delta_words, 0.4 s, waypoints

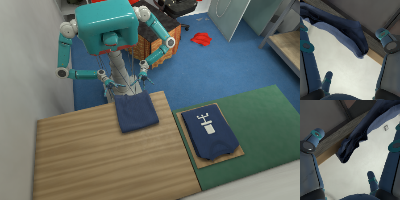R -268 1132 733, 65 6 -76, 21 -97 11, 118, tips 0 -66 123, 97 0 108, 0 66 124, -96 0 108. L -66 1134 794, -7 5 -100, 22 98 4, 119, tips 0 66 123, 94 0 110, 0 -66 123, -96 0 108. Base. Camera 1132, 0 86 50, 100 0 0

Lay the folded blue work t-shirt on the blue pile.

R right 24 near 59 tipnear 3 tipleft 1 open 1t500500501i500500500m500500500r500500500 L right 14 down 1 near 63 tipnear 1 tipright 2 close 1t500500501i503500497m500500500r499500500 B500500500
